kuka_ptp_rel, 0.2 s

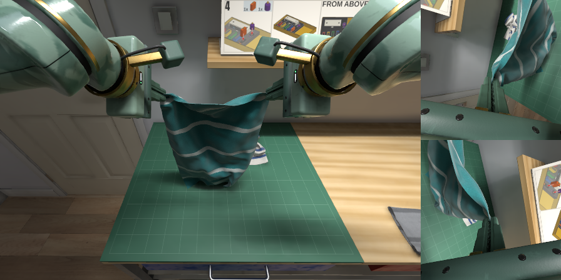R joints 132 46 -101 132 92 -85 24, 483 -127 1190, 74 17 -65, 66 -1 75, 2. L joints 105 40 -73 131 97 -110 27, 485 106 1186, 74 -18 -65, -66 2 -75, 2. Torso joints 327. Base. Head 0 43. Camera 153 0 1368, 73 0 -68, 0 -100 0

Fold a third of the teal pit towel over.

R: PTP_REL {A1 2.05, A2 0.48, A3 1.52, A4 -1.28, A5 -0.74, A6 -0.47, A7 -1.56}
R: GRIP(3.0)
L: PTP_REL {A1 2.69, A2 -0.48, A3 1.57, A4 -1.80, A5 -0.08, A6 -0.57, A7 -1.84}
L: GRIP(3.3)
